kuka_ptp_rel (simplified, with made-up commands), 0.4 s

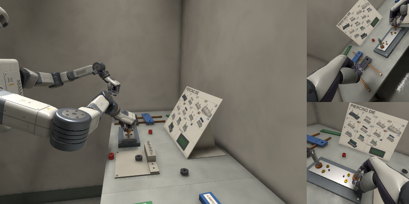R joints 71 26 -82 103 35 -71 96, 592 14 861, 9 37 -93, 99 -16 3, 8, tips 15 31 124, 15 64 125, 7 44 64, -10 43 57, -22 41 52. L joints 60 70 -46 97 86 -69 -7, 567 383 964, 0 0 -100, -88 48 0, 0, tips 35 -65 102, 21 -42 64, 5 -40 64, -10 -38 58, -22 -38 55. Torso joints 622. Base. Camera 431 -903 1209, 30 93 -22, 95 -31 0

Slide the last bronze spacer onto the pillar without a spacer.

R: PTP_REL {A1 -2.25, A2 -0.25, A3 -0.74, A4 -1.27, A5 -2.50, A6 1.77, A7 0.42}
R: GRIP(0.0)
